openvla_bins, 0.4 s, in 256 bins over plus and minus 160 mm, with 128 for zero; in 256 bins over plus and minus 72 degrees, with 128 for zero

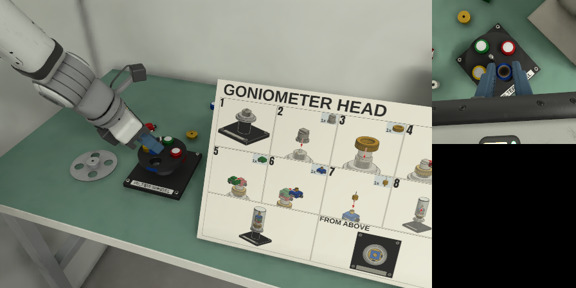R -131 -2 659, 46 44 78, 58 51 -63, 24. Base. Camera 527, 0 -77 -63

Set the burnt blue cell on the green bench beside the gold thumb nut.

151 75 148 128 127 127 0 128 128 128
